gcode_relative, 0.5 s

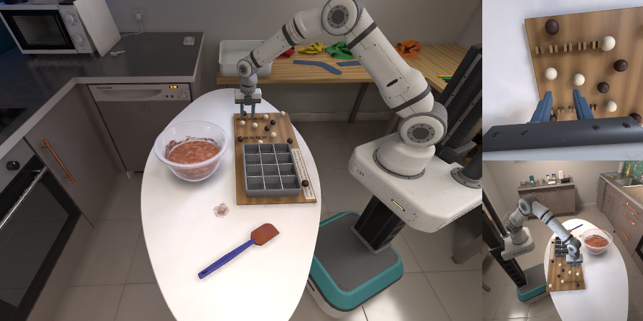R 382 -520 85, -1 1 -100, -92 40 1, 35. Base. Camera 818 307 688, -32 -65 -69, -90 44 1

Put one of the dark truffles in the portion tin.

G91 G1 X-30.9 Y-94.1 Z-2.9 A0.3 B-0.5 C0.0 S35.3
